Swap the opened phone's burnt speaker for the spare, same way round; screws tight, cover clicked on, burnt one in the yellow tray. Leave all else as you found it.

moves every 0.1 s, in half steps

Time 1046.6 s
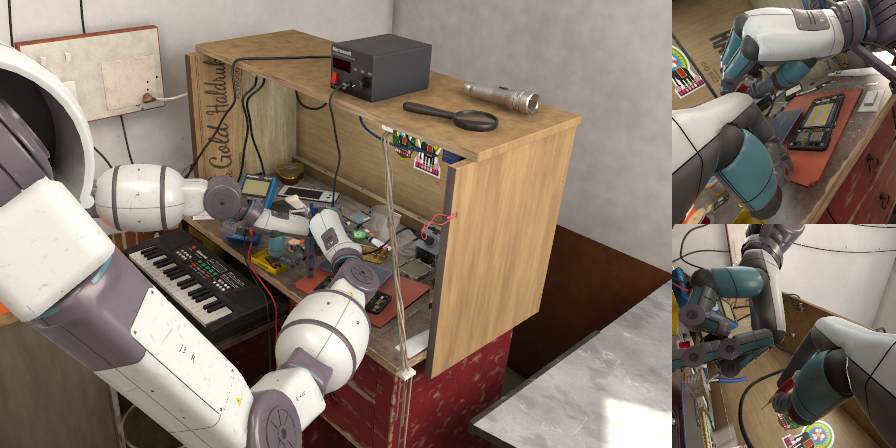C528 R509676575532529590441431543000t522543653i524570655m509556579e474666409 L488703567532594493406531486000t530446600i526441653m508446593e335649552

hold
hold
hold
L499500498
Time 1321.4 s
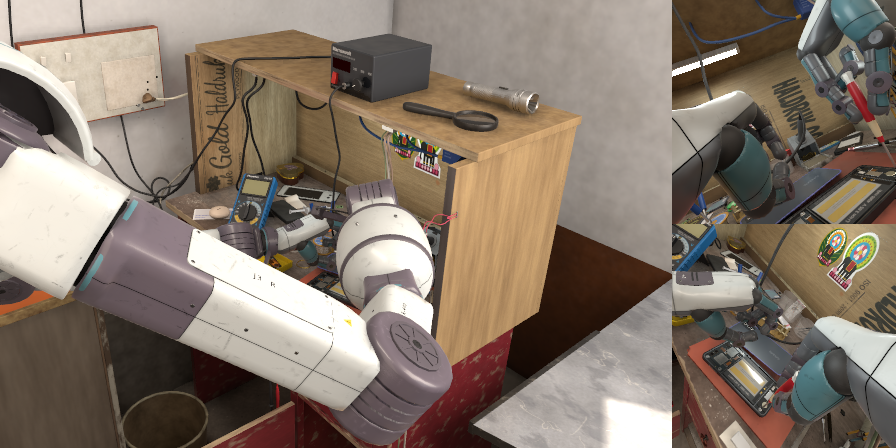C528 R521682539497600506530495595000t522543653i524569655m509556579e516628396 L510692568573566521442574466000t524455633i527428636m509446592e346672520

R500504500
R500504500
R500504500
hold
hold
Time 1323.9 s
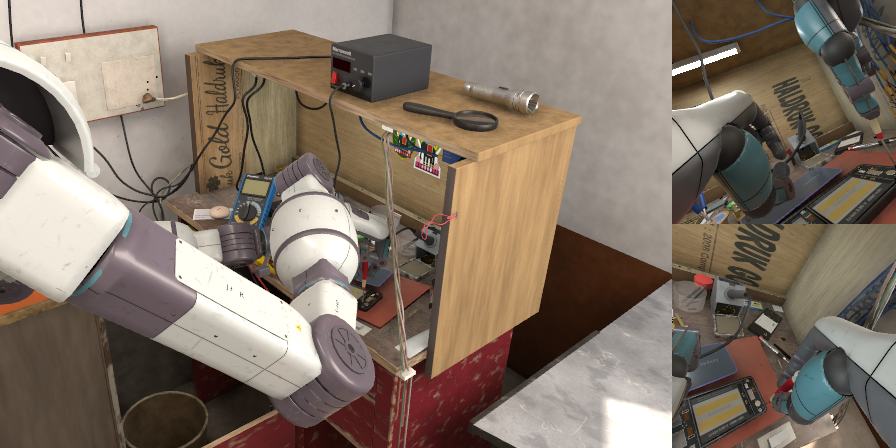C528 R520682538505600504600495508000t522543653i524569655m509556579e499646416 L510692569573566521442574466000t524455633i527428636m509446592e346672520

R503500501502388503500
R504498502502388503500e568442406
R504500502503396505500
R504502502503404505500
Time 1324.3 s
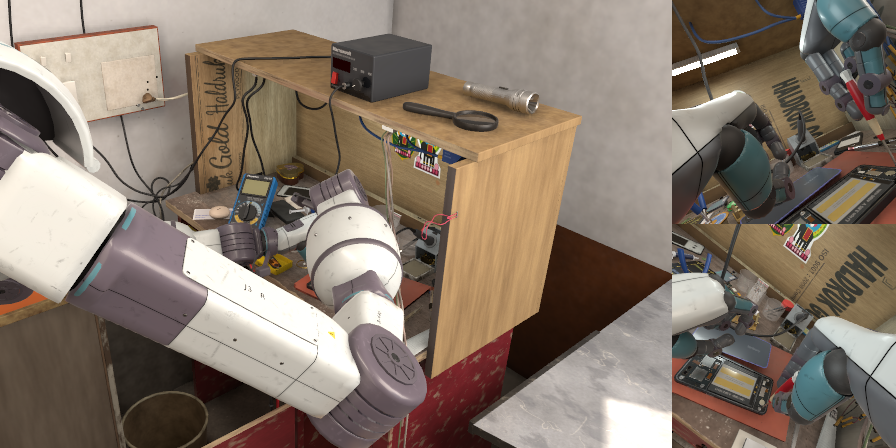C528 R521682539501600505559496581000t522543653i524570655m509556579e512635399 L510692568573566521442574466000t524455633i527428636m509446592e346672520

R504500502503428505500
R504498502505462504500e520468487
hold
hold
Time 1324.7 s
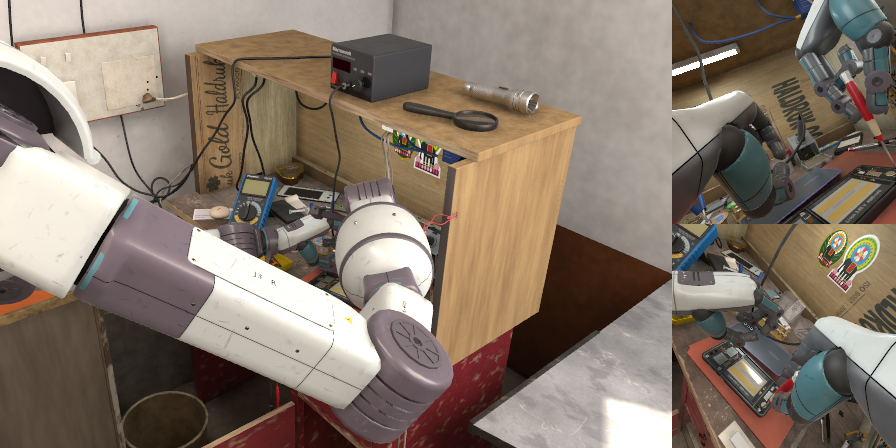C528 R521682539498600506530495595000t522543653i524569655m509556579e517628396 L510692568573566521442574466000t524455633i527428636m509446592e346672520

hold
R502500499
R502498499501500502500
hold
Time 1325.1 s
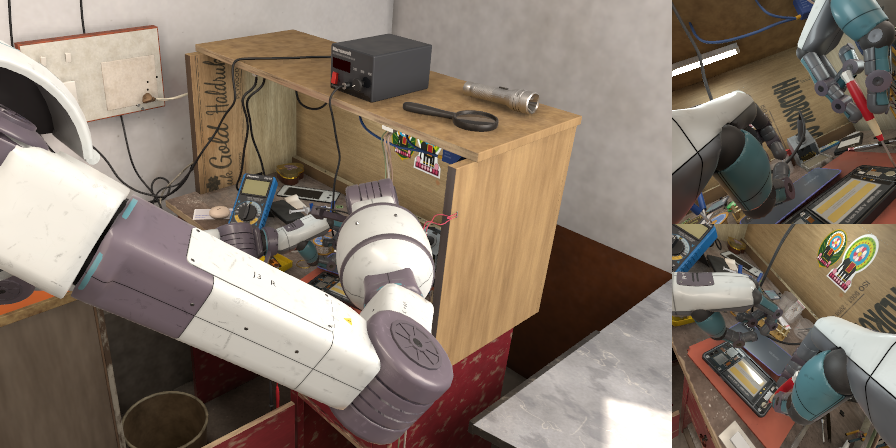C528 R521682539497600506530495595000t522543653i524569655m509556579e517628396 L510692568573566521442574466000t524455633i527428636m509446592e346672520

R500498500
hold
hold
hold
R500504500
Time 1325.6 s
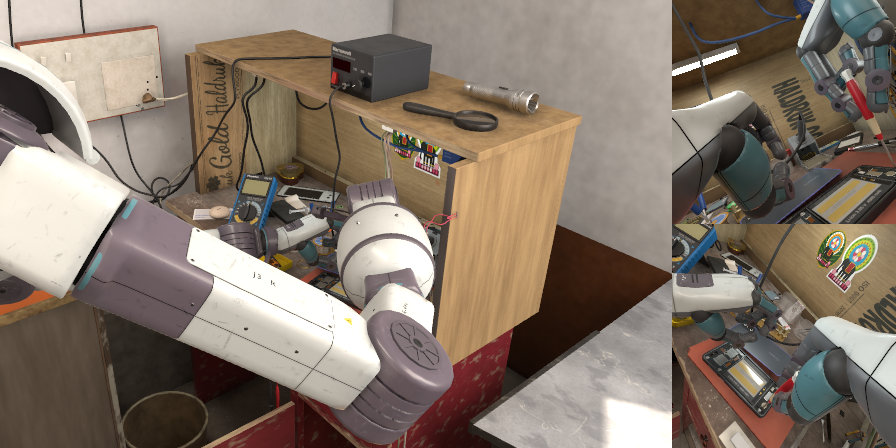C528 R521682539496600507530495595000t522543653i524569655m509556579e517628396 L510692568573566521442574466000t524455633i527428636m509446592e346672520

R499506498
hold
R501504497
R502504499
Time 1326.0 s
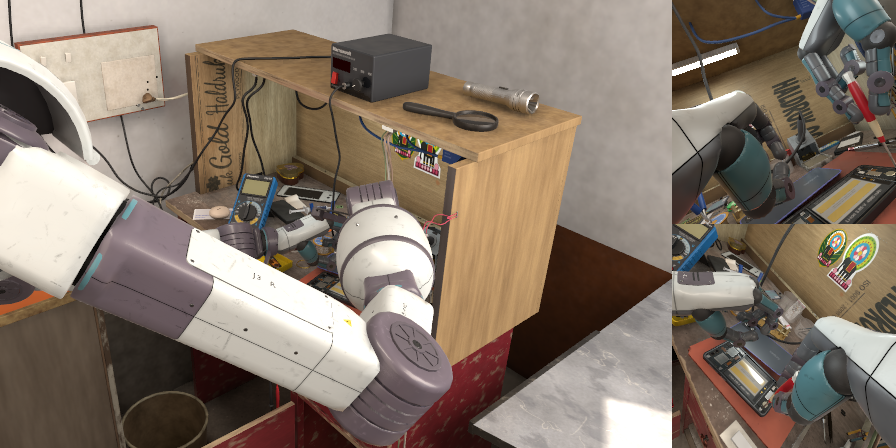C528 R521682539496600507530495595000t522543653i524569655m509556579e516628395 L510692568573566521442574466000t524455633i527428636m509446592e346672520

hold
R498502501
hold
R500502500
hold
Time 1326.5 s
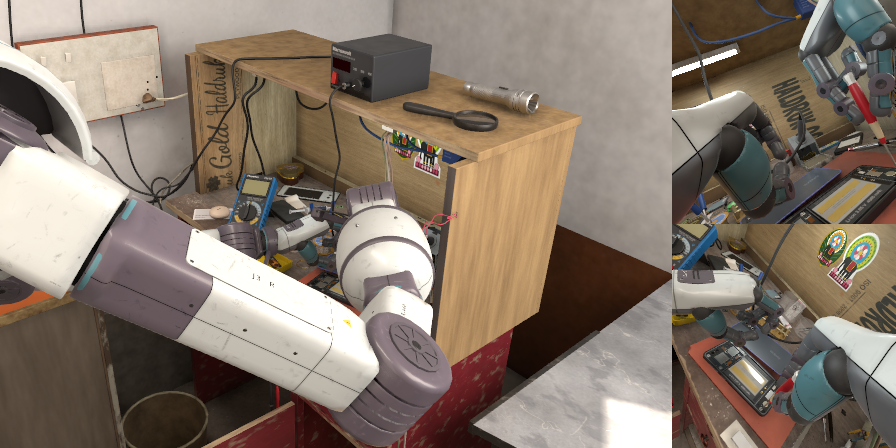C528 R521683539496600507530495595000t522543653i524569655m509556579e516628395 L510692568573566521442574466000t524455633i527428636m509446592e346672520

R502502499500504500500
R499502498500524500500
R497502499500550500500
R497502499499574498500
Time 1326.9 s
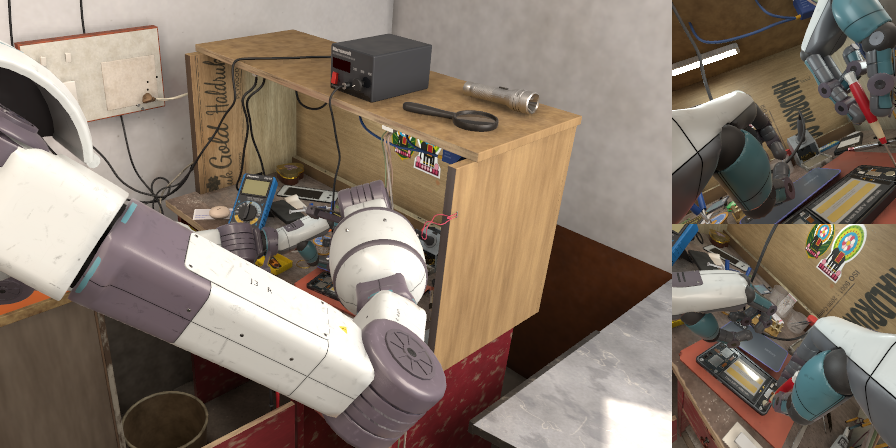C528 R521683538497600507540495592000t522543653i524569655m509556579e514632396 L510692568573566521442574466000t524455633i527428636m509446592e346672520

R496502498499590498500e452558543
R496502498499598498500
R496502501498600497500
R497502502498600497500e439544597
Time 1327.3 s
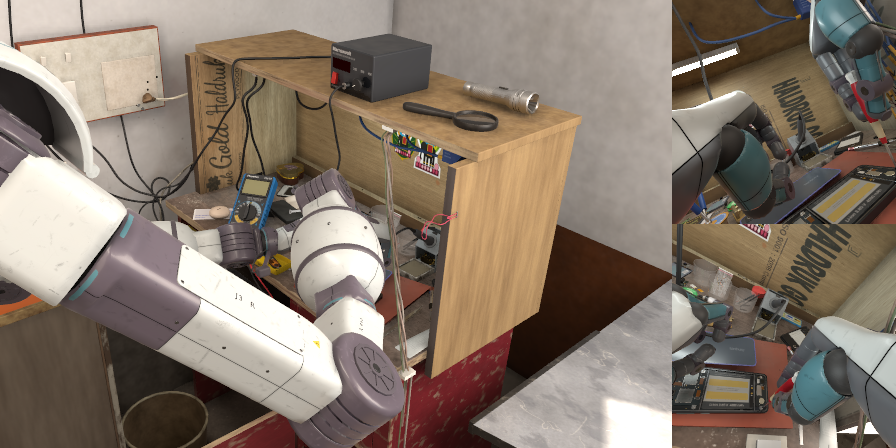C528 R521683537500600508590496544000t522543653i524569655m509556579e503643406 L510692568573566521442574466000t524455633i527428636m509446592e346672520

R497502502498598497500
R497502499496596498500
R496502501496586498500e439512604
R497502502495556496500
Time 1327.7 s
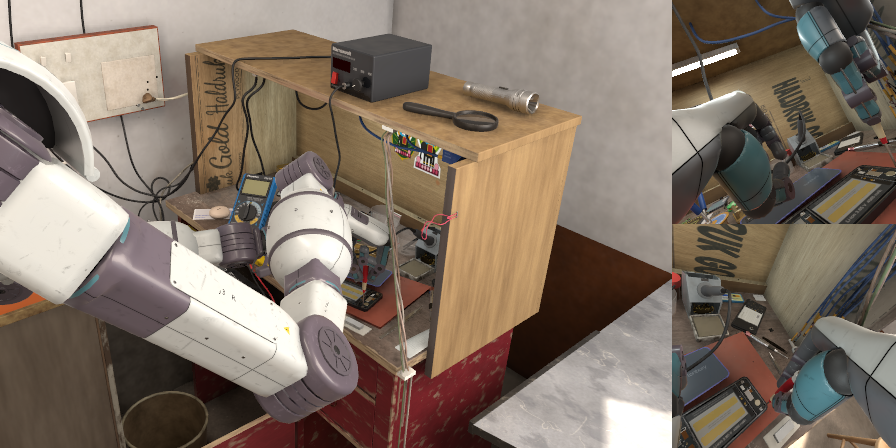C528 R520684537504600506598497480000t522543653i524569655m509556579e491649426 L510692568573566521442574466000t524455633i527428636m509446592e346672520

hold
hold
Rt501514496
hold
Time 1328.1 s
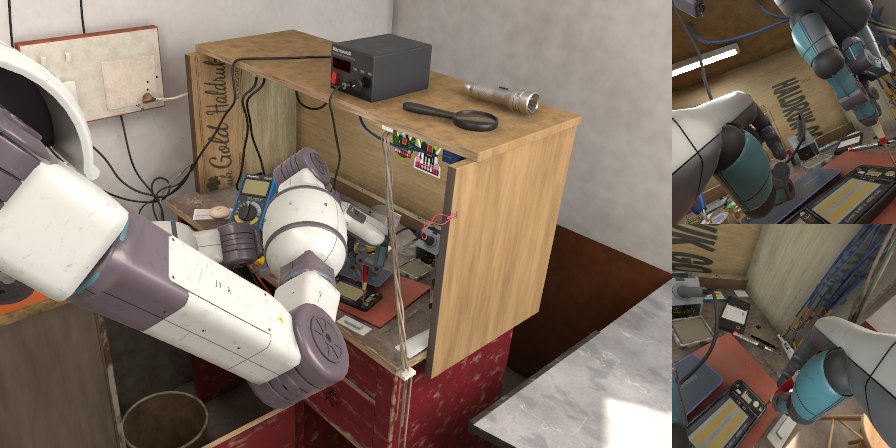C528 R520684537506600504595495471000t522543653i524570655m509556579e489649430 L510692568573566521442574466000t524455633i527428636m509446592e346672520

R498496501
R501492502500494500500
R503490501500458500500
R503494501500416500500e561482410
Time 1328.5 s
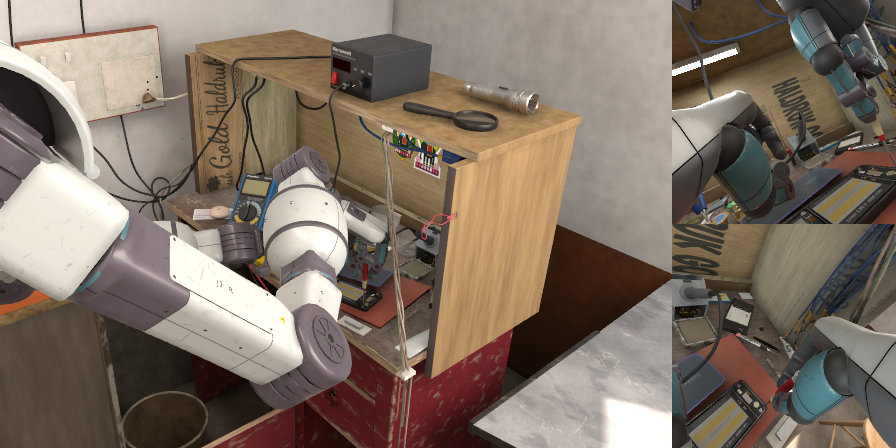C528 R520682538506600504598495481000t521543653i524570655m509556579e491648427 L510692569573566521442574466000t524455633i527428636m509446592e346672520

R503498498501394502500
R503498498502388503500e576462382
R503498501502388503500
R504498502502388503500e568442406
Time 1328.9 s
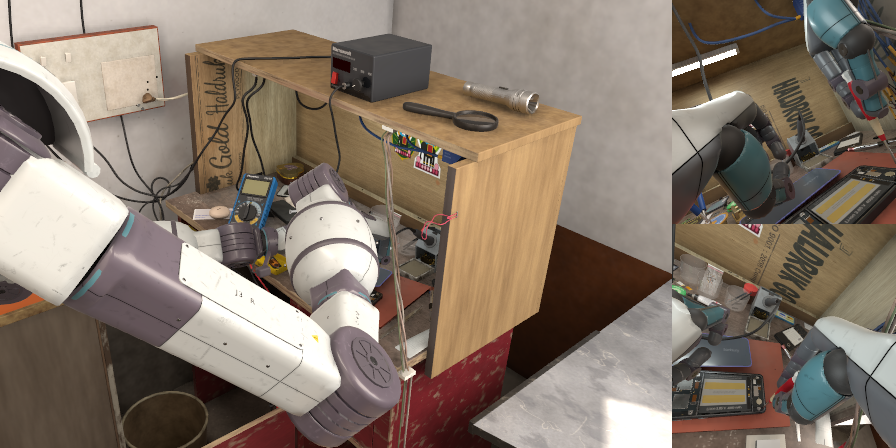C528 R521682538502600505584495554000t521543653i524570655m509556579e506641406 L510692568573566521442574466000t524455633i527428636m509446592e346672520

R504498502503396505500
R506500501503404505500
R504500502505428504500e537448473
R504496502505462504500
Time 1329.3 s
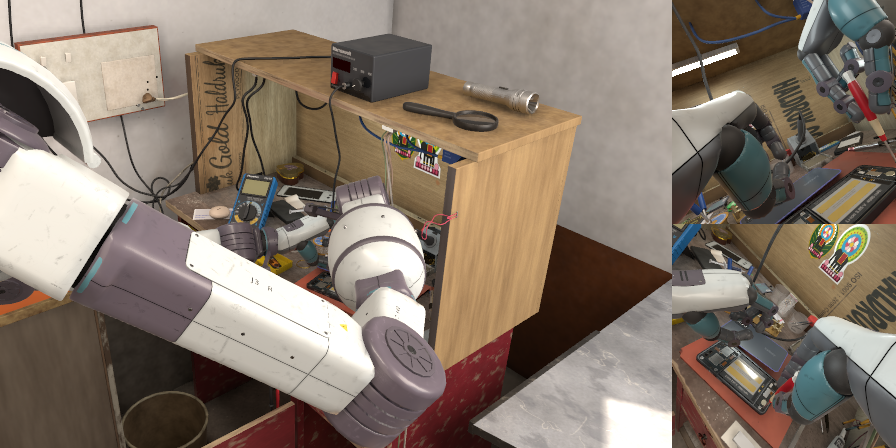C528 R521682538498600505534496594000t521543653i524570655m509556579e516629396 L510692568573566521442574466000t524455633i527428636m509446592e346672520

hold
R499502498
hold
hold
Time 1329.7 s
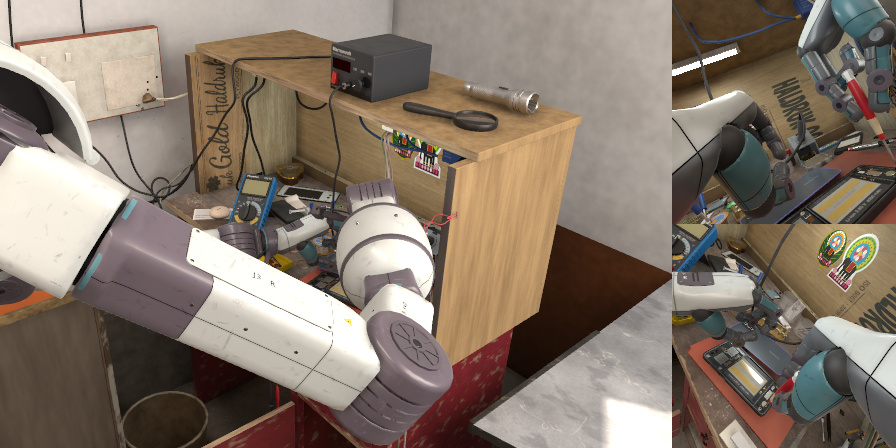C528 R521682538497600506530495595000t521543653i524570655m509556579e517628396 L510692568573566521442574466000t524455633i527428636m509446592e346672520

hold
R498502501
hold
hold
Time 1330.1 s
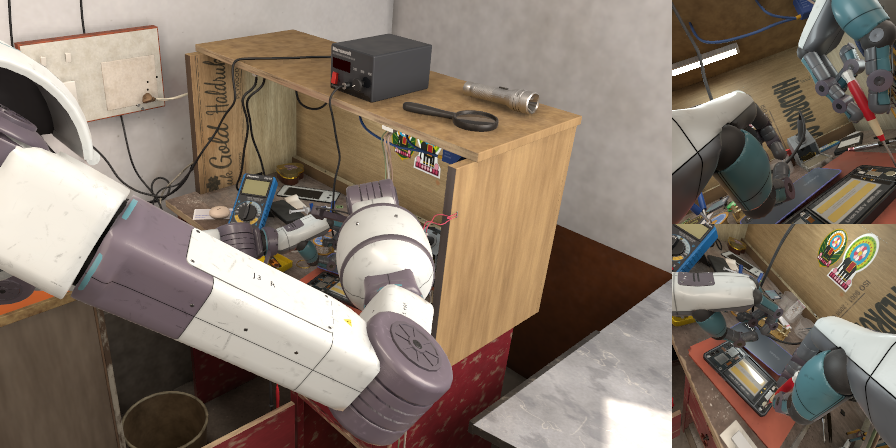C528 R521682539496600506530495595000t521543653i524570655m509556579e517628396 L510692568573566521442574466000t524455633i527428636m509446592e346672520

Rt503514495i502487495
hold
hold
hold
R500502500
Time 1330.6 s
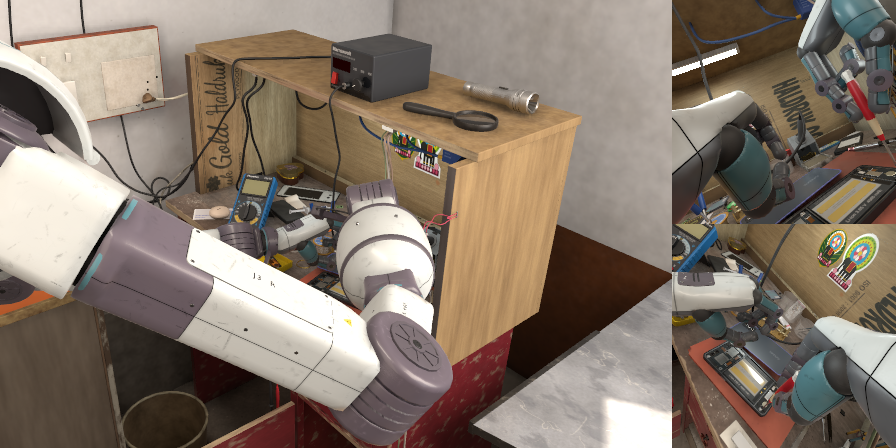C528 R521682539496600506530495595000t521544652i524570655m509556579e516628396 L510692568573566521442574466000t524455633i527428636m509446592e346672520

R500504500
R500504500
R500504500
R500504500
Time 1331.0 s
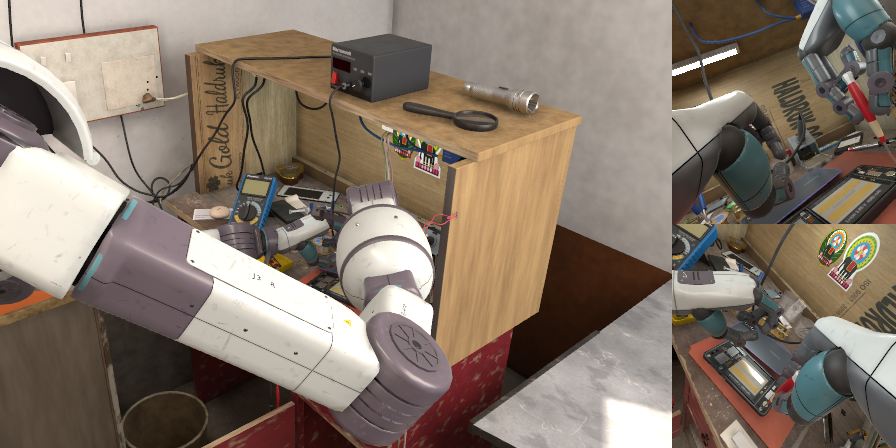C528 R521683539496600506530495595000t521544652i524570655m509556579e516628396 L510692568573566521442574466000t524455633i527428636m509446592e346672520

R500504500
hold
hold
hold
R499502498500524500500
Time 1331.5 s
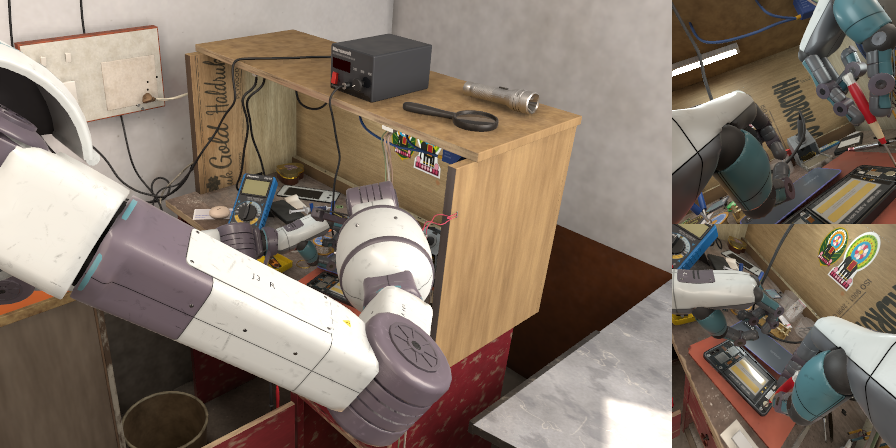C528 R521683539496600506530495595000t521544652i524570655m509556579e516628396 L510692568573566521442574466000t524455633i527428636m509446592e346672520

R499502498500552500500
R496502498500576500500
R496502498499590498500
R494502499498598497500e445558562
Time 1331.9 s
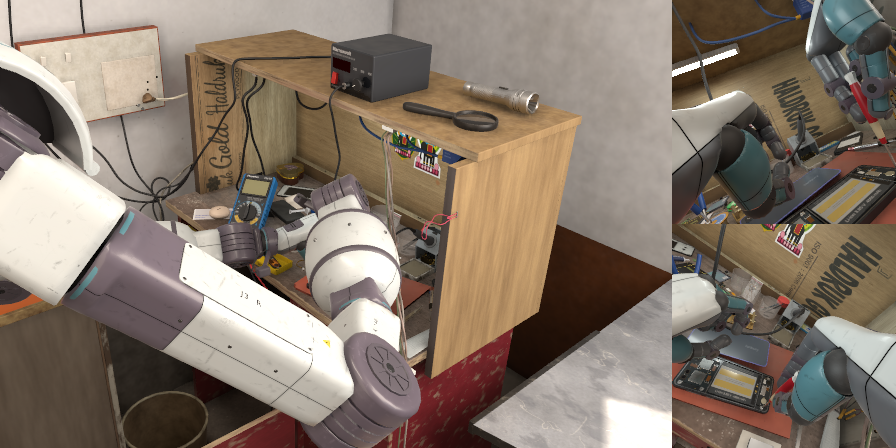C528 R521683538499600508575496565000t521544652i524570655m509556579e509638399 L510692568573566521442574466000t524455633i527428636m509446592e346672520

R496502501498600497500
R497502502498600497500
R496502501498598497500e434532605
R496502501496596498500
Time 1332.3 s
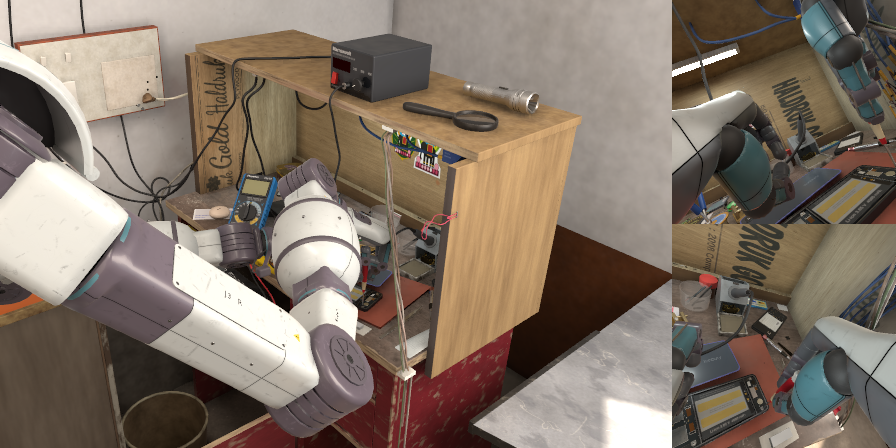C528 R520684538503600507599497511000t521544652i524570655m509556579e496648416 L510692568573566521442574466000t524455633i527428636m509446592e346672520

R498502501495586496500
R497500502495556496500
R498498501
R502494499
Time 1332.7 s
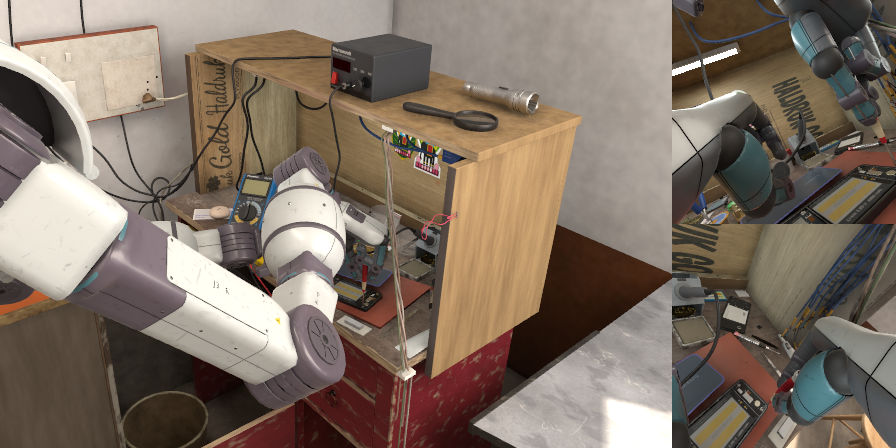C528 R520684538506600504595495471000t521544652i524570655m509556579e488650430 L510692569573566521442574466000t524455633i527428636m509446592e346672520

R502490499500494500500e514492496
R500492500500458500500e539490453
R503496501498416501500e563484409
R503498498498394501500
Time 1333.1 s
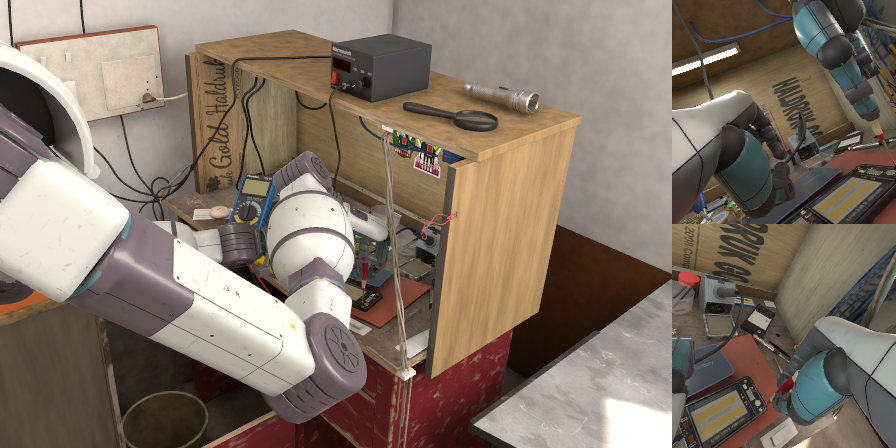C528 R520682538505600504600495508000t521544652i524570655m509556579e495647422 L510692569573566521442574466000t524455633i527428636m509446592e346672520

R503496498501388502500e574462383
R502500499502386503500
R506500501503388505500e567442404
R504498502503396505500
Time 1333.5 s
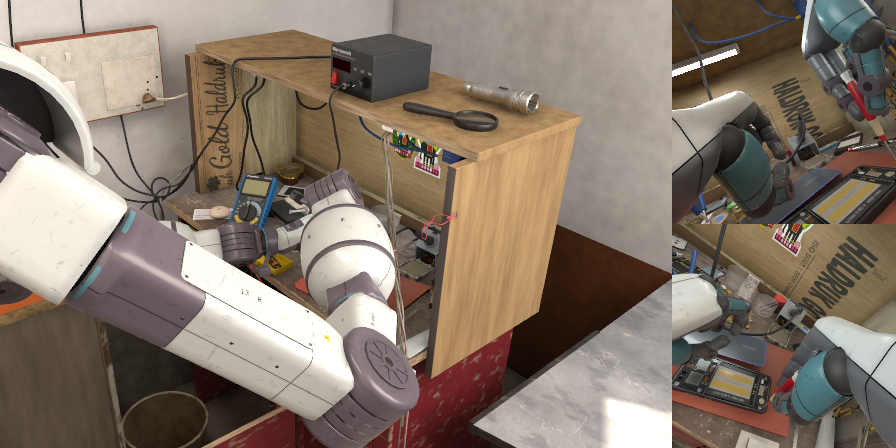C528 R521682538501600505572496569000t521544652i524570655m509556579e509638402 L510692568573566521442574466000t524455633i527428636m509446592e346672520

R504500502503404505500
R504500502503428505500e539450475
R506498501505464504500
hold
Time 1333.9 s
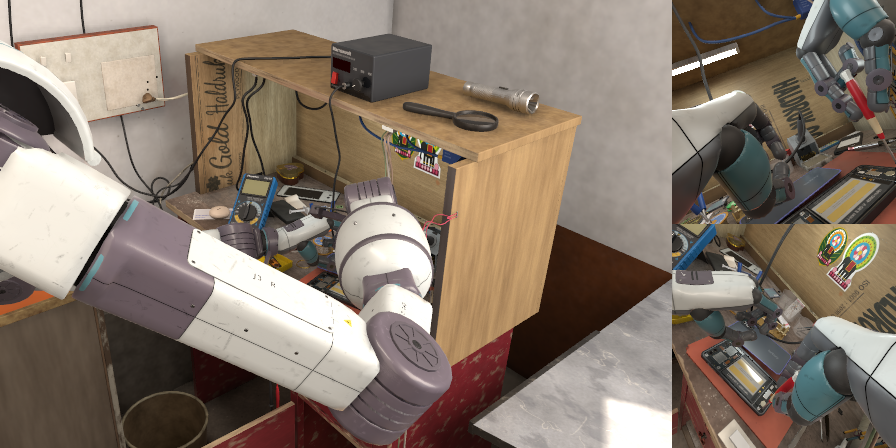C528 R521682539498600505530496595000t521544652i524570655m509556579e516629396 L510692568573566521442574466000t524455633i527428636m509446592e346672520

R500500500502498503500
hold
R500500500501500502500
hold
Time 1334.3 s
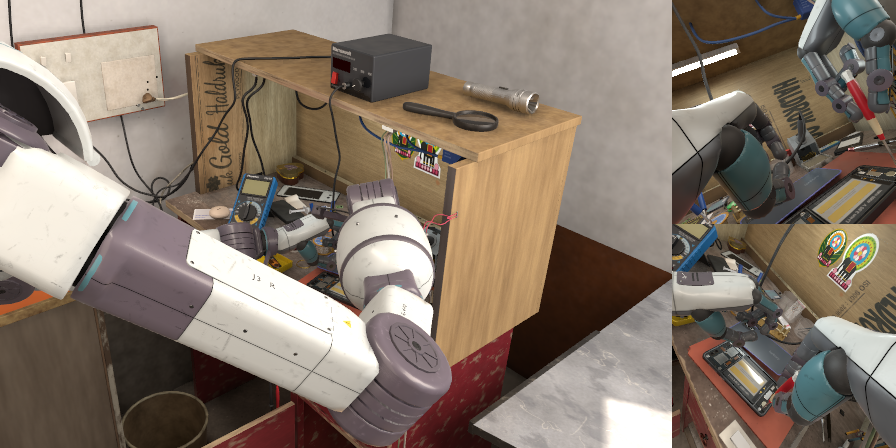C528 R521682539496600506530495595000t521544652i524570655m509556579e516629396 L510692568573566521442574466000t524455633i527428636m509446592e346672520

R499502503
R499502503
R499504503
R498504501
